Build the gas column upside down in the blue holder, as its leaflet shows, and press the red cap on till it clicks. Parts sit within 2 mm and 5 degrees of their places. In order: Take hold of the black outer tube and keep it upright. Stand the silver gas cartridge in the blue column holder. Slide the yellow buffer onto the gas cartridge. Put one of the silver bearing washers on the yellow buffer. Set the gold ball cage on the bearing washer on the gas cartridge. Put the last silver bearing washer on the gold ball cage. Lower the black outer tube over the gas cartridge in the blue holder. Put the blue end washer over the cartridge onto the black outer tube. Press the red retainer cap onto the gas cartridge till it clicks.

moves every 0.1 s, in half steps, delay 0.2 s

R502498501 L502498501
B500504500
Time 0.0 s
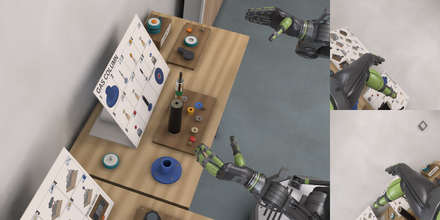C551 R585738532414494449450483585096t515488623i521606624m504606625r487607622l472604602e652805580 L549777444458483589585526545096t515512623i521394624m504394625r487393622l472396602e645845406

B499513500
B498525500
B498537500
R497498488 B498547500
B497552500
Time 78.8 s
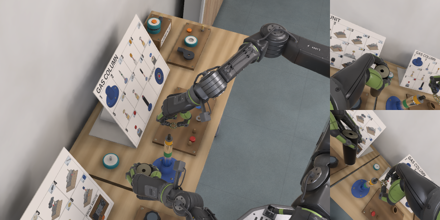C551 R516793470500600500400500506011t518528606i518563608m507544564r490543557l479541552e596749526 L495796433492553584600500509023t516473624i523439624m507432625r490456556l478458551e565762332

R501506496 Lt496477492
R503506502
hold
hold
R504498501
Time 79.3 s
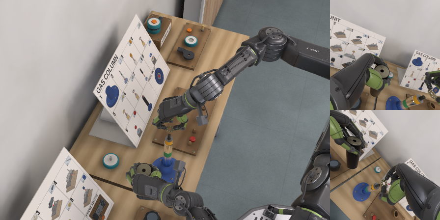C551 R514793467500600500400500504011t518528606i518563608m507544564r490543557l479541552e593749521 L495796433492553584600500509023t515473624i523439624m507432625r490456556l478458551e564762332

hold
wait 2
R504508501
R503518500
R503524500
R504524501
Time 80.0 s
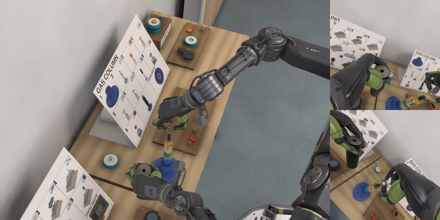C551 R514794467500600500400500504011t518528606i518563608m507544564r490543557l479541552e593750521 L495796433492553584600500509023t515473624i523439624m507432625r490456556l478458551e565762332

R503518502
R503510502
R503508500
R503508500e498498496 Lm498515493
R504514501
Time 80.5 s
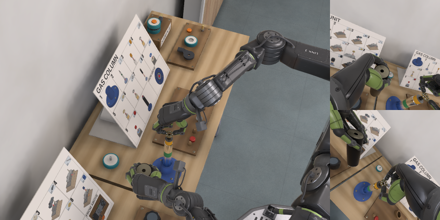C551 R514800467500600500400500504011t518528606i518563608m507544564r490543557l479541552e593753522 L495796433492553584600500509023t515473624i523439624m507432625r490456556l478458551e564762332

R503518502
R503516502
R502510501t499502499i501494497
R504504501
hold
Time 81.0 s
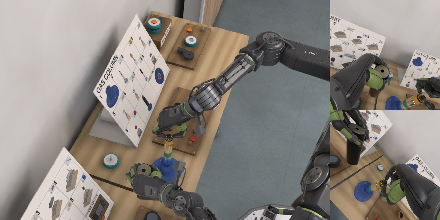C551 R514805467500600500400500504011t518528606i518563608m507544564r490543557l479541552e593754522 L495796433492553584600500509023t515474624i523439624m505432625r490456556l478458551e565762332

hold
hold
Rt500501499i501497499
Rt500499500i500499500
Rt500498500i500502500
Rt499495500i499505500
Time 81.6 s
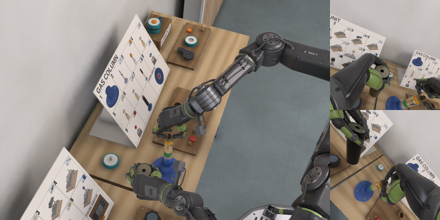C551 R514805467500600500400500504011t517528607i518563608m507544564r490543557l479541552e593755522 L495796433492553584600500509023t515474624i523439624m505432625r490456556l478458551e564762332

R503498500t499491501i499511500m500499503r500500502l500500502
Rt499494500m500499506r500498504l500500503
Ri499505500m500499507r500499504l500499503
Rt500501499m500500506r500498506l500500503
Rm500500504r500499505l500500502
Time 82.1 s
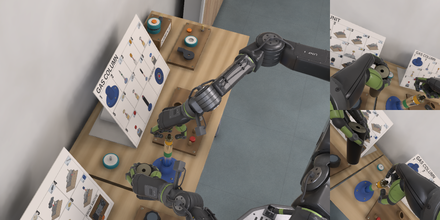C551 R514806467500600500400500504023t516520607i517573608m507543568r490542560l478541554e593755521 L495796433492553584600500509023t515474624i523439624m505432625r490456556l478458551e564762332

Rm500500503r500499503l500500502
R503492502r500500502
R504482501
R510478510500502500500l500500501
R519478529500504500500
